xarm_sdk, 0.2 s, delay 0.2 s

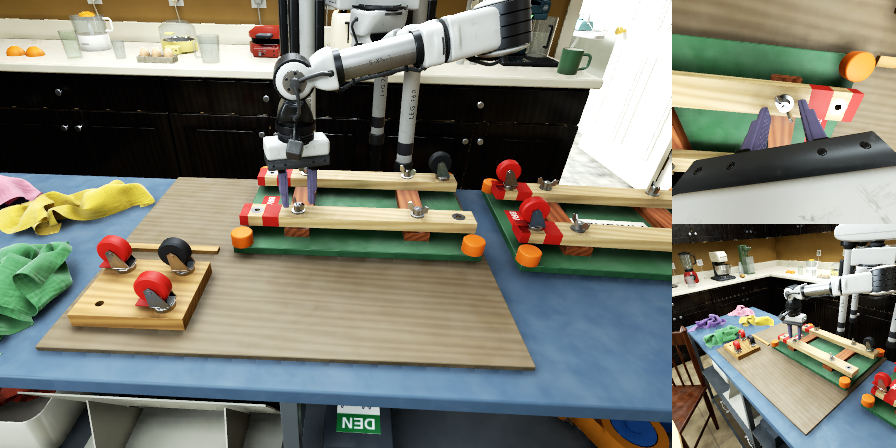R 569 -246 893, -1 0 -100, 7 -100 0, 40. Base. Camera 1240 -329 1263, -82 19 -54, 22 98 2
arm.set_servo_cartesian([569.4, -245.5, 893.2, -179.9, 0.3, 4.2])
arm.set_gripper_position(307)
base.move(0.0, 0.0, 0.0)

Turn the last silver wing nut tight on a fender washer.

arm.set_servo_cartesian([572.7, -246.9, 883.5, -179.9, 0.4, 1.4])
arm.set_gripper_position(0)
base.move(0.0, -0.1, 0.0)
